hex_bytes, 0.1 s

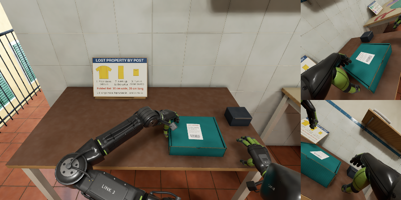R 409 636 464, -9 70 71, -3 -71 70, 78, tips 15 1 124, 21 93 126, 4 93 125, -12 93 122, -27 92 108. L 101 589 564, 24 96 12, -56 24 -79, 80, tips 15 0 124, 21 -94 125, 4 -94 125, -13 -95 122, -28 -96 107. Base. Camera 1572, 0 60 80, 100 1 0

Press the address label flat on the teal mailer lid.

78F8257D981C8227FA1B28007EB8018008188018008188007FE8198008018187FB7998467C284080C7F11648008178008007E98008007E78008007E9801800800800800800800
